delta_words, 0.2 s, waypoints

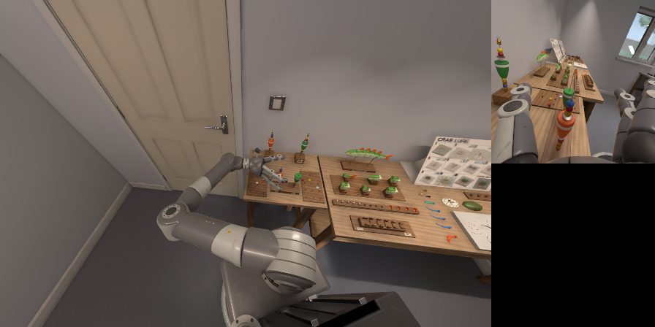R 191 672 527, 99 2 -12, -11 -17 -98, 152, tips 0 -91 177, 30 124 158, 0 90 178, -30 124 158. Camera 872, 0 77 64, 100 0 0

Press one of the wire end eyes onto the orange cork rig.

R left 3 up 18 tipnear 1 ccw 3 tipleft 3 close 16t500510499i500501499m500488500r500501500
